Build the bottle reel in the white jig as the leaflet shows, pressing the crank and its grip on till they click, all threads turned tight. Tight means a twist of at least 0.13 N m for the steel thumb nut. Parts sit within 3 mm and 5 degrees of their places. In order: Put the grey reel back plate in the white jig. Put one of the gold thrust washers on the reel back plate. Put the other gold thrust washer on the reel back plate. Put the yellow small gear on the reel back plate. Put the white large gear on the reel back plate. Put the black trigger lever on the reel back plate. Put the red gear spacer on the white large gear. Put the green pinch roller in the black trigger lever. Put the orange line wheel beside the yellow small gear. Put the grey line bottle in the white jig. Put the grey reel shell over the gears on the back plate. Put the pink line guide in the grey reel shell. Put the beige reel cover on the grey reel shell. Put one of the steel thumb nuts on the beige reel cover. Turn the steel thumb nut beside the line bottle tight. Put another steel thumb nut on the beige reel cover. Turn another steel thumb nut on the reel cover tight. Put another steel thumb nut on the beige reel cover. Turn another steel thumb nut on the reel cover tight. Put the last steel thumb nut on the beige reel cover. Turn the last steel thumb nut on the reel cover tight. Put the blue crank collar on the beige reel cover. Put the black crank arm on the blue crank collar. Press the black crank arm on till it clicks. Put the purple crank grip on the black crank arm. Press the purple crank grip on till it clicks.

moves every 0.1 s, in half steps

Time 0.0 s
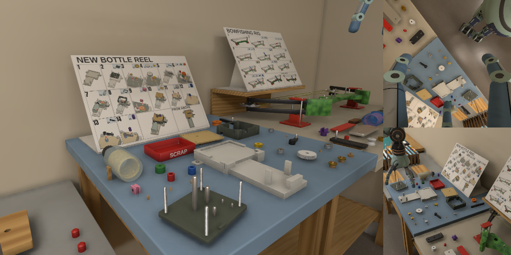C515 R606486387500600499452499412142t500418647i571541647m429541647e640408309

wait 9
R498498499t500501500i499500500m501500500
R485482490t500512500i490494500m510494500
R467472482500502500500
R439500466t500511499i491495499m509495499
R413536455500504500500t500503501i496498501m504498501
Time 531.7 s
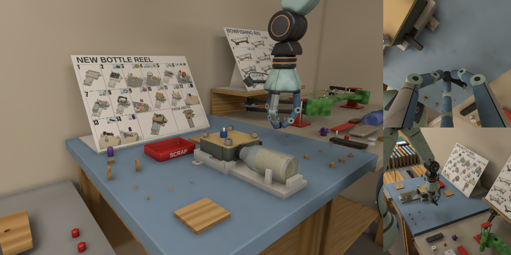C515 R559544414500600501564499577014t500484646i513508646m488506646e591408380

R397466445497514501500
R398466444499514502500
R400464445499514502500
R402466446497514501500
R406472451497512501500
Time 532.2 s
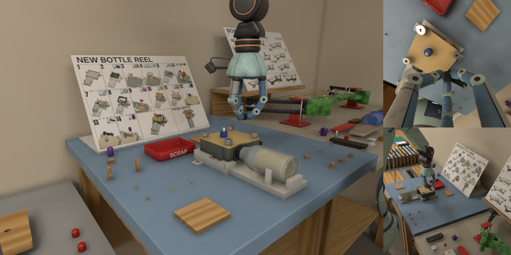C515 R532534400501600500574499568014t500484646i513508646m488506646e583408371

R429498463499508502500
R460522477499506502500
R482520491
hold
R500500500i491493495m508495496
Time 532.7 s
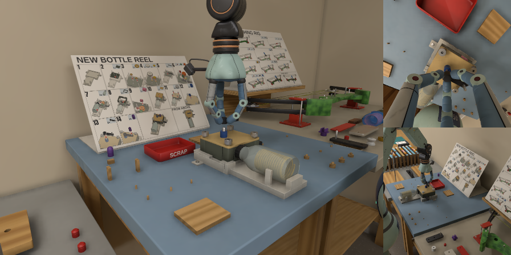C515 R521536394501600500577500564014t500484646i513508646m488506646e577411370

hold
hold
hold
hold
hold
R500508500500500504500
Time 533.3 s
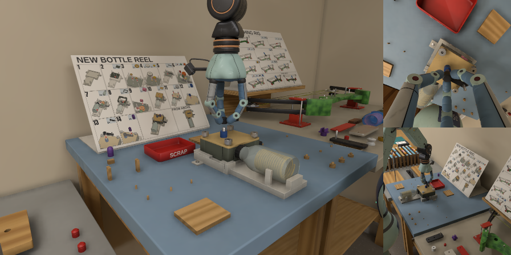C515 R521536394500600499577500564014t500484646i514508646m488506646e577411370

R502514501499500509500
R502516501
R500514500
R500510500
hold
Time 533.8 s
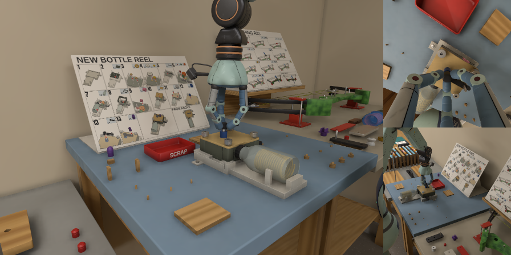C515 R521539394497600499577503564014t500484646i514508646m488506646e576411371

hold
hold
R499504502
R499506502
R498504499
hold
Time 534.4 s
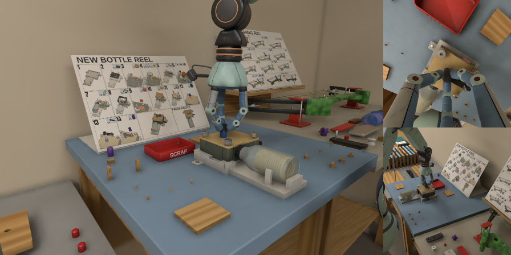C515 R521540394497600499577503564014t500484646i513508646m488506646e576412371

hold
R500500500500494500500
R500500500500490500500
hold
hold
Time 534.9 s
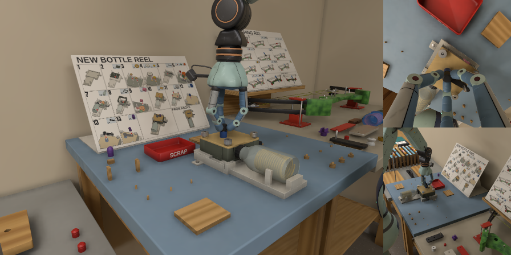C515 R521540394497600499574503567014t500484646i513508646m488507646e576412371

hold
Rt500504498i496496498m504498498
Rt500501500i499500500m501500500
Rt500498500i502501500m498501500
Rt500496500i504502500m496502500
hold
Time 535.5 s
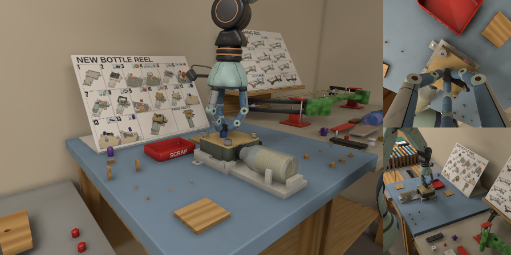C515 R521540394497600499574503567017t500483647i515509647m487508647e576412371

Ri502501500
Rm497501500
Rm498501500
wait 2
R500488500501500498500
R499470502501500494500
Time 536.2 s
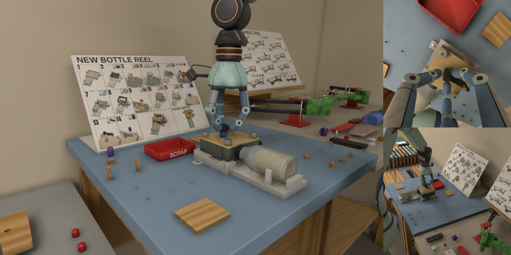C515 R521539394497600499574503567024t500480646i517510647m482510647e576411371

R499470502501500494500
R498486499
hold
R500500500
hold
Rt500505500i496497500m505498500
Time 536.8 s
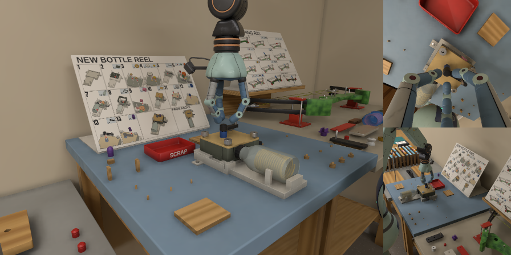C515 R521535394500600500574500567024t500480646i517510647m482510647e578410370

hold
Ri495497500m505498500
Rt500505500i495497500m505497500
Ri495497500m505497500
Rt500505500i495497500m505497500
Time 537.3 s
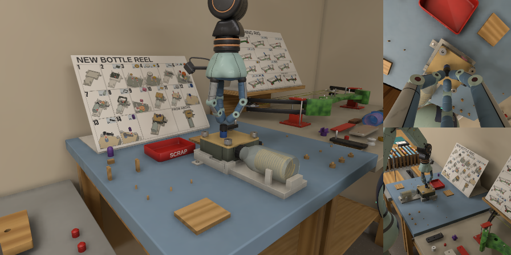C515 R521535394500600500574500567008t500488646i510506647m490506647e578410370

Rt500505500i495497500m505497500
Rt500505500i495497500m505497500
Rt500505500i495497499m505497499
Rt500502500i497499499m502499499
Rt500504498i493496496m507496496
Rt500505497
hold
Rt500504498
hold
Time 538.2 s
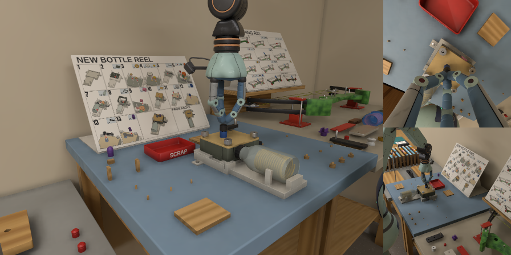C515 R521535394500600500574500567000t500493647i506504647m494504647e578410370

R500504500
R500510500
R500514500
R500516500
R500522500
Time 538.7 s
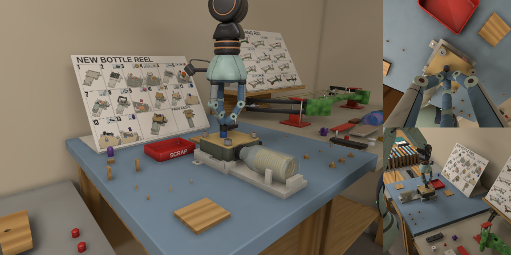C515 R521536394499600500574500567000t500492647i506503647m494503647e577411370

R500528500
R498534499
R498536499t500507497i491496496m510495496
R498538499
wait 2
R498514499t500505498i492497497m508496497
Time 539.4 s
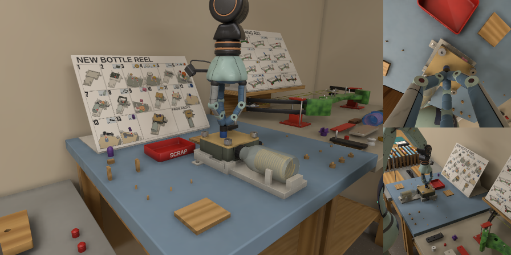C515 R521537394499600500574501567000t500492647i506503646m493503646e576411371

R496488500t500497499i500501499m500501499
R480464502t500489500i509506500m490506500
R463450503t500486500i512508500m487508500
R430472506502502501500
R395500510i507504500
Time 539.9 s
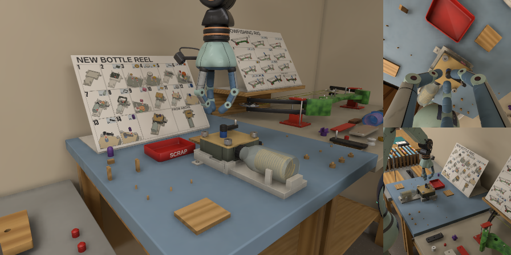C515 R512529395500600501574500567023t500479647i516509647m483510647e575412370

R380518510499502502500
R380520510501504503500
R383518510501504503500
R381516508501504503500
R380518510500504504500
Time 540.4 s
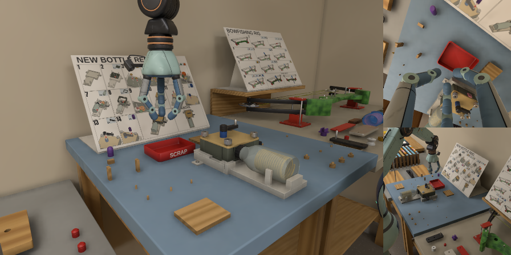C515 R479534398499600501576500565028t500478647i519511646m481511647e553431373

R383518510
R395518510502502504500
R405516509502502504500
R422522508501502503500
R447538505
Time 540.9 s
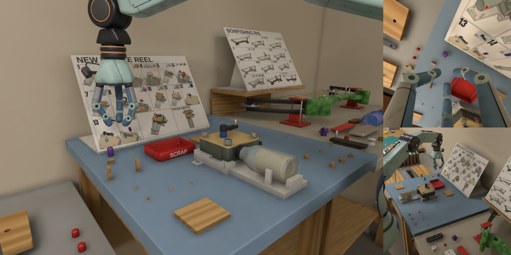C515 R452539400498600501578501563028t500478647i519511646m481511647e535462375

R469538504
R487520501
hold
hold
hold
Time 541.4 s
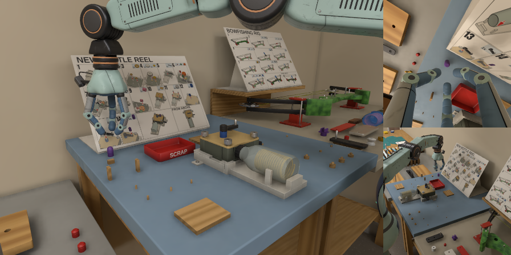C515 R448544401497600501578502563028t500478647i519511646m481511647e532474375

R499500502500502500500
hold
hold
hold
R496520502
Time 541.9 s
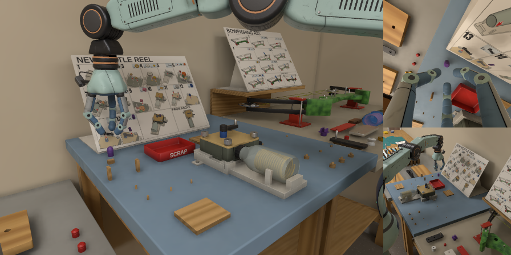C515 R448544401497600501578502562028t500478647i519511646m481511647e532474375

R491540504501500503500
R492552502
R496550502
R497542501
R498532499
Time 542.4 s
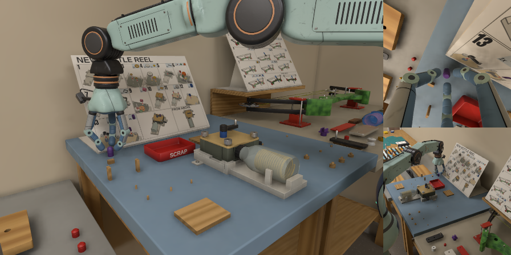C515 R446556402496600501578502562028t500478647i519511646m481511647e531483375

R498516499
hold
hold
hold
Rt500506499i496498500m505497499
hold
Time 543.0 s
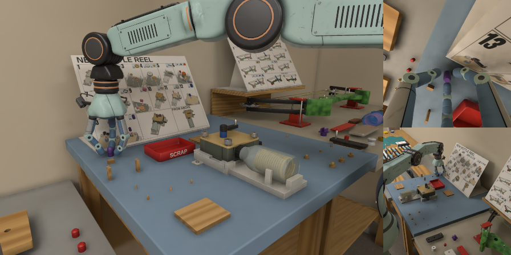C515 R446558401496600501578502562027t500479647i519511646m481511647e531485375

Rt500505500i496498500m505497500
Rt500504500i496498500m504498500
Rt500504500i496498500m504498500
Rt500505500i496498500m505497500
Rt500502500i496497500m502499500
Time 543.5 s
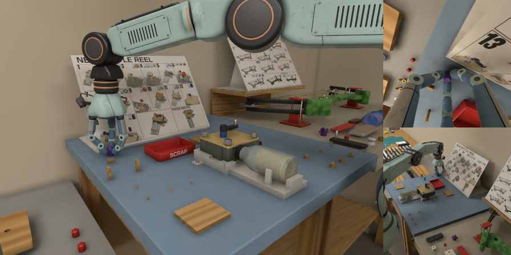C515 R446558401496600501578502562013t500486647i513508647m487508647e531485375

Rt500502499i496498498m504498498
Rt500502498m504497497
Rt500503498
hold
Rm504498498
hold
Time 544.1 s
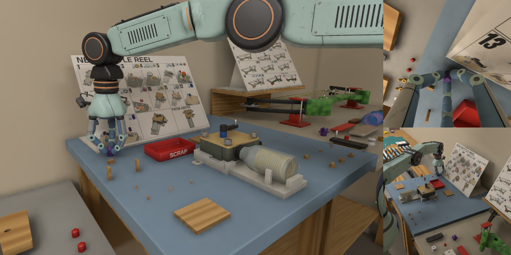C515 R446558401496600501578502562012t500486646i513507647m488507647e531485375

R502484501
R504458500
R519448500
R540456499
R558462501
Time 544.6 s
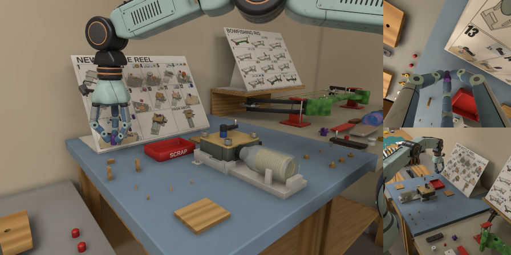C515 R450549401496600502578502562012t500486646i513507647m488507647e534467376

R575466500
R600468499
R619468499
R628468500
R628468500
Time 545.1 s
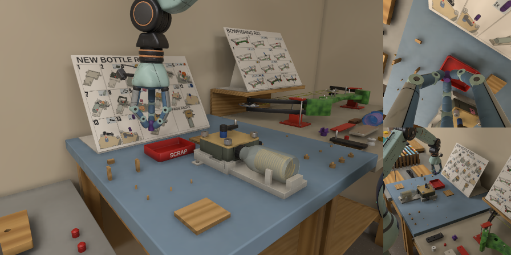C515 R478539401495600502578503562012t500486646i513507647m488507647e552433375

R626468499
R624470497
R625470500
R625468500
R623468499
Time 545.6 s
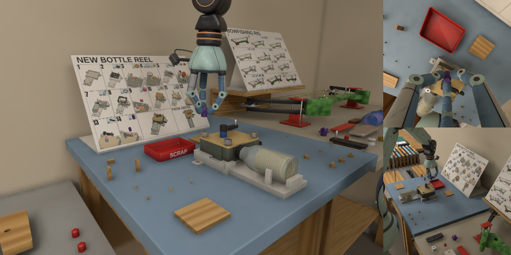C515 R512530401494600502578503562012t500486646i513507646m488507647e577411372

R603486498
R571514500
R538524500i497497498
R513514501
R502502501499500497500
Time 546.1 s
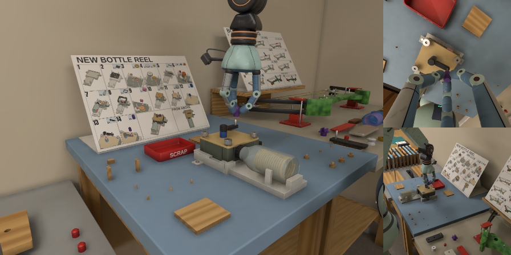C515 R529531401495600501578503562012t500486646i513507646m488507647e586406370

hold
R500500500
hold
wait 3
R498508499
R498514499
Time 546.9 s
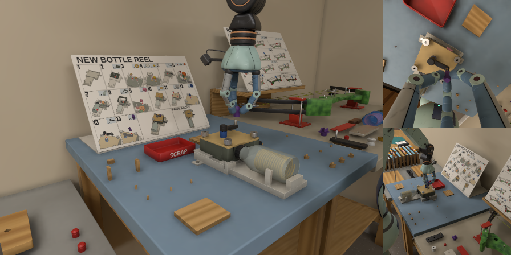C515 R529531401496600501578502562012t500486646i513507646m488507647e585407370

R498518499
R501516498
R501508498
R500502500
hold
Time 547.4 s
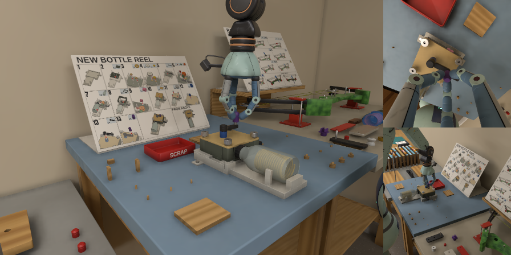C515 R529534401496600501578502562012t500486646i513507646m488507647e584408371

Ri496499498m503497498
R500502500
R500508500
R500514500
R500510500
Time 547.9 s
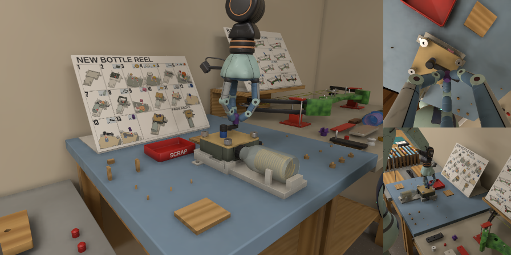C515 R529536401496600501578502562012t500486646i513507646m488507646e582408372

hold
R501502498
hold
Rt500502499i498498499m502499499
Rt500501500i499499500m501500500
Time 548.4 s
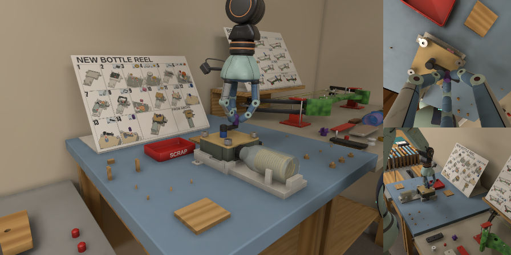C515 R529536401496600501578502562012t500486646i513507646m488507646e582409372

Rt500499500i501501500m499501500
Rt500497500i503502500m497501500
Rt500497500m497501500
hold
Rt500498500m498501500
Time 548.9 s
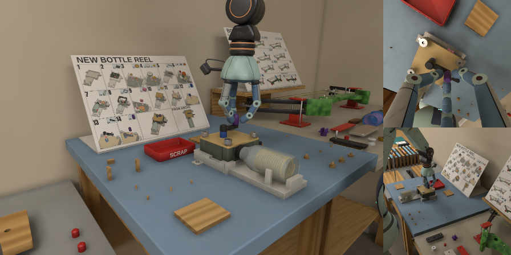C515 R529537400496600501578502562019t500482646i516509646m485508646e582409372

Rm498501500
R500496500
R500484500t500499500m499501500
R500474500
R501474503499500494500
R498478503498500492500
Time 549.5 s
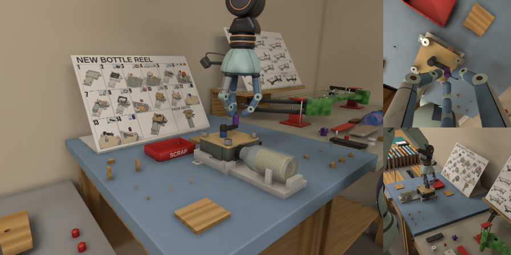C515 R529532401498600501578501562021t500481646i516509646m484509646e584407371

R499488502
R500496500
hold
hold
Rt500504500i497498500m504498500
hold
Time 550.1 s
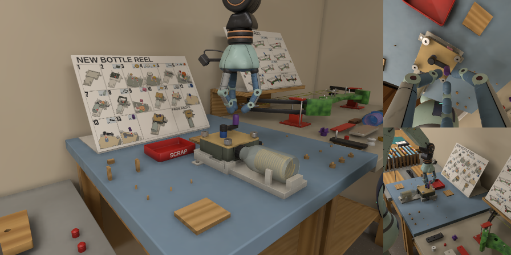C515 R529530401500600500578500562021t500482646i516509646m484509646e584407371

Rt500504500i497498500
Rt500504500i496498500m504498500
Rt500504500m504498500
Rt500504500i496498500m504498500
Rt500504500i496498500m504498500
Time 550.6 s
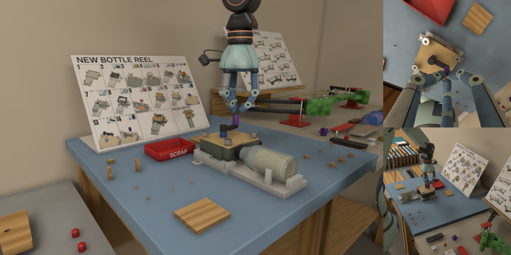C515 R529530401500600500578500562008t500488646i511506646m490506646e584407371

Rt500504500i496498500m504498500
Rt500504500i496498500m504498500
Rt500505500i496498500m504497500
Ri496497500m504497500
Rt500504498i495497497m506497497
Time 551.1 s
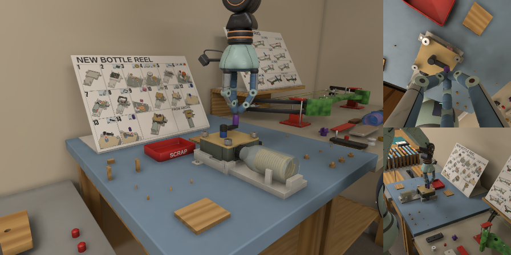C515 R529530401500600500578500562000t500493648i507504648m493504648e584407371

Rt500505497i494496496m507496496
Rt500506497i494496496m507496496
R500502500
R500504500
R500506500t500505498
R500510500
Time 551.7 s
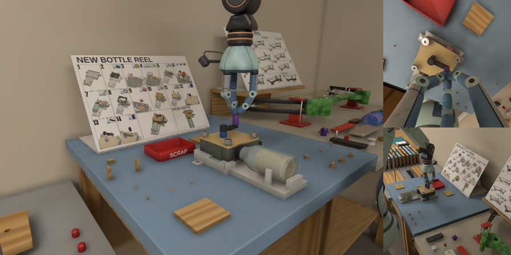C515 R529531401500600500578500562000t500493647i507504647m494504647e584407371

R500514500
R500518500
R500524500t500507497i491495496m509494495
R500530500
R500536500
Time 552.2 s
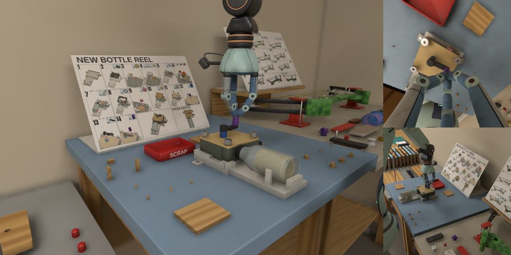C515 R529532401499600501578500562000t500494647i507504647m494504647e583408371

R500536500t500507497
R500538500i491494495
hold
hold
R500512500t500503498i494496497m506496496
R500486500t500489501i507503500m493503500
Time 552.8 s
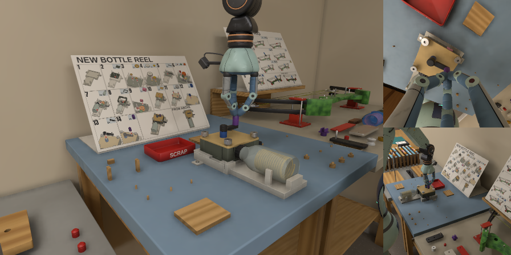C515 R529532401500600500578500562000t500493647i507504647m494504647e583408371

R504458498t500474500i521512500m478512500
R511434493t500472500i526515500m474515500
R526424485t500478499i521512500m479512500
R533422481
R534432479
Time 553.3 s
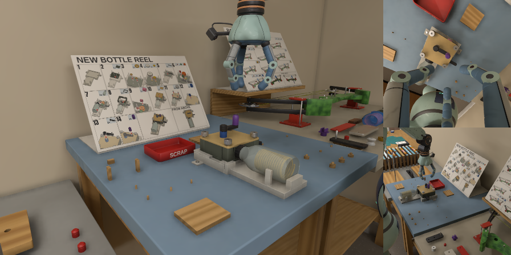C515 R535514398499600501578500562058t500463646i532518647m468518647e596402364

R529448480
R516470489
R504490498
R499500502
hold
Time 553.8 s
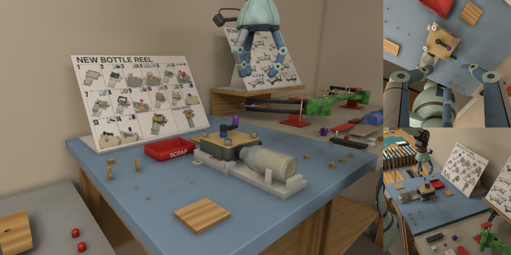C515 R538508396500600500578500562060t500462646i533519647m467519647e603399360

hold
hold
hold
hold
hold
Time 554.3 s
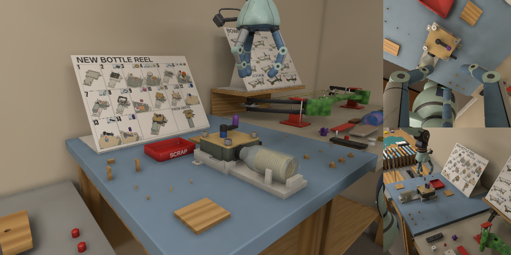C515 R538508396500600500578500562060t500462646i533519647m467519647e603399360

hold
hold
hold
hold
hold
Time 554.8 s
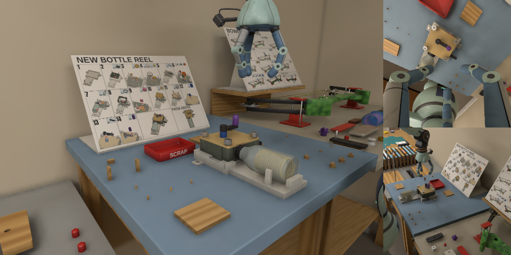C515 R538508396500600500578500562060t500462646i533519647m467519647e603399360

done
